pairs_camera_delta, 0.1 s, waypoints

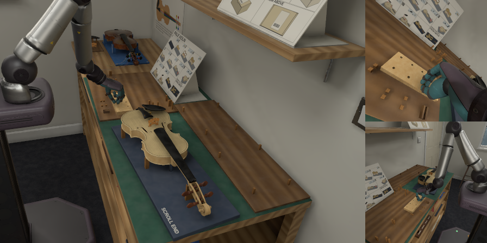R -320 -100 1527, 1 84 55, 94 -20 29, 0, tips 15 38 124, 23 53 125, 6 53 125, -10 41 61, -22 40 55. Base. Camera 775, 8 -85 -52

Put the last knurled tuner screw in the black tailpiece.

position x=+2 y=-10 z=-7 rotation rx=-0.2 ry=-0.2 rz=+0.3 grip=+1 thumb thumb_x=+0 thumb_y=+3 thumb_z=-1 index index_x=+0 index_y=-1 index_z=+0 middle middle_x=+0 middle_y=-2 middle_z=-1 ring ring_x=+0 ring_y=-1 ring_z=+1 little little_x=+0 little_y=+0 little_z=+1 | base forward=+0 left=+1 turn_left=+0.0
